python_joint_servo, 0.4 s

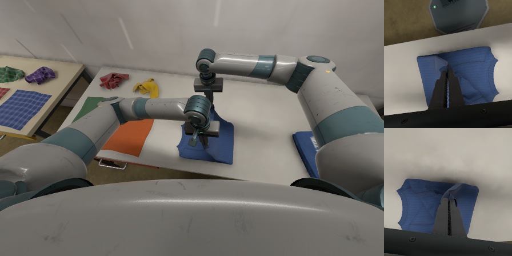R joints 74 22 -90 96 74 -96 -95, 577 -101 1035, -4 -17 -98, -17 -97 18, 3. L joints 55 12 -81 126 60 -99 96, 354 -63 1035, -3 -17 -98, 17 97 -18, 5. Torso joints 922. Base. Head 0 62. Camera 121 -1 1627, 47 0 -88, 0 -100 0
right.servo_j([1.299, 0.387, -1.577, 1.683, 1.296, -1.671, -1.659])
right.gripper.move(0.003)
left.servo_j([0.952, 0.216, -1.422, 2.204, 1.044, -1.736, 1.676])
left.gripper.move(0.005)
torso.move(0.922)
base.move(0.000, 0.000, 0.000)
head.move(-0.001, 1.082)

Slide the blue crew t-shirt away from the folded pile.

right.servo_j([1.292, 0.356, -1.589, 1.655, 1.285, -1.676, -1.653])
right.gripper.move(0.000)
left.servo_j([0.936, 0.252, -1.424, 2.217, 1.025, -1.708, 1.653])
left.gripper.move(0.006)
